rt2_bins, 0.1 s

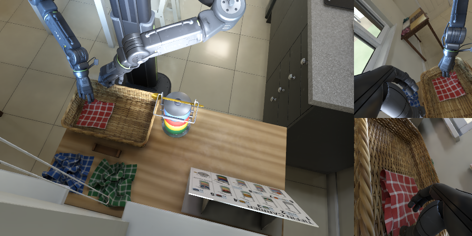R 376 -75 66, 15 -19 -97, 79 61 1, 34, tips 13 16 104, 20 62 105, 6 63 105, -8 34 56, -18 33 50. L 429 125 347, 0 0 -100, -34 94 0, 28, tips 12 -19 104, 20 -60 106, 5 -60 105, -8 -34 55, -18 -33 50. Base. Camera 845 418 1069, -42 -6 -91, -22 97 4

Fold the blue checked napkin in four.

0 130 129 137 131 127 123 149 128 128 128 128 128 128 128 128 128 128 128 128 128 128 128 128 128 128 128 128 128 166 128 128 128 128 128 128 128 128 128 128 128 128 128 128 128 128 128 128
